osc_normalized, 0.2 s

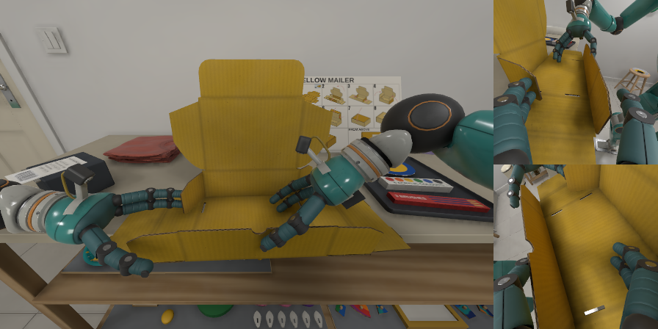R 411 -51 841, 3 70 -71, 93 -29 -24, 109, tips 0 -64 146, 12 63 147, -12 62 147. L 391 137 847, 4 -98 -21, -100 -5 7, 126, tips 0 73 146, 12 -73 146, -12 -71 147. Base. Head 0 28. Camera 197 0 1060, 88 0 -47, 0 -100 0

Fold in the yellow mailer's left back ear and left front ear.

[0.000, 0.000, 0.000, 0.000, 0.000, 0.000, -0.79, 0.000, 0.000, 0.000, 0.000, 0.000, 0.000, 0.000, 0.000, 0.000, 0.036, 0.003, -0.026, -0.003, -0.104, -0.026, -0.73, 0.000, -0.059, 0.024, 0.000, 0.036, 0.019, 0.000, 0.032, 0.019, 0.000, 0.000, 0.000, 0.000, 0.000]
